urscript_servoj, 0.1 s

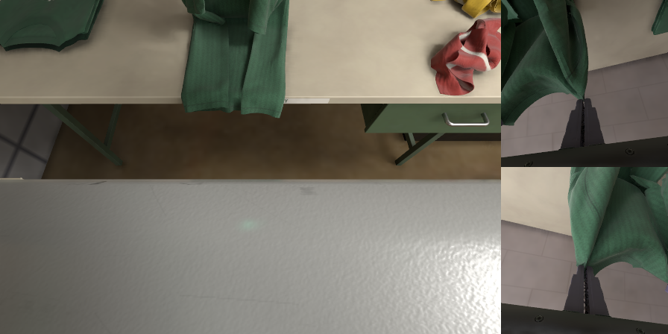R joints 97 11 -78 60 -129 61 45, 773 -35 1161, 83 15 -53, -18 98 0, 3. L joints 104 30 -91 70 65 -51 -140, 773 163 1161, 83 -15 -53, 17 99 0, 2. Torso joints 355. Base. Head 0 66. Camera 130 0 1301, 41 0 -91, 0 -100 0
servoj([1.6889, 0.1939, -1.3536, 1.0522, -2.2577, 1.0589, 0.7843]) # right
rq_move(248) # right
servoj([1.8109, 0.5206, -1.5898, 1.2182, 1.1406, -0.8888, -2.4363]) # left
rq_move(251) # left
set_torso([0.355])
set_base([0.000, 0.000, 0.0000])
set_head([0.0001, 1.1504])

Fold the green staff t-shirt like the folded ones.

servoj([1.6479, 0.2779, -1.3493, 1.1713, -2.2637, 1.0035, 0.7723]) # right
rq_move(244) # right
servoj([1.7903, 0.5686, -1.5996, 1.3130, 1.0711, -0.8608, -2.3657]) # left
rq_move(246) # left
